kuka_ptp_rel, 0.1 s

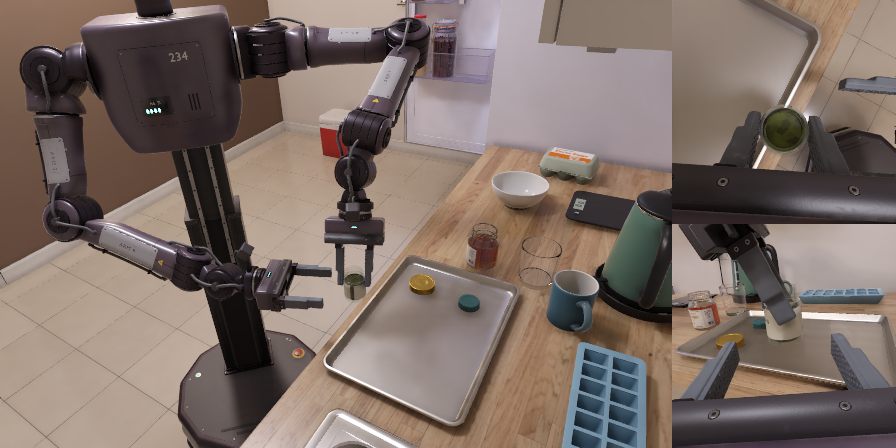R joints 23 9 -71 74 2 17 -155, 444 237 88, 38 93 0, 93 -38 0, 84. L joints 92 78 -114 116 -46 -14 -80, 470 299 114, 37 -15 -91, -38 -92 0, 42. Torso joints 886. Camera 1154 148 684, -83 15 -53, 22 97 -7

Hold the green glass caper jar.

R: PTP_REL {A1 0.03, A2 -0.01, A3 0.03, A4 -0.07, A5 -0.03, A6 0.05, A7 0.04}
L: PTP_REL {A1 -0.01, A2 -0.12, A3 0.00, A4 -0.09, A5 -0.01, A6 0.02, A7 0.05}
L: GRIP(32.1)
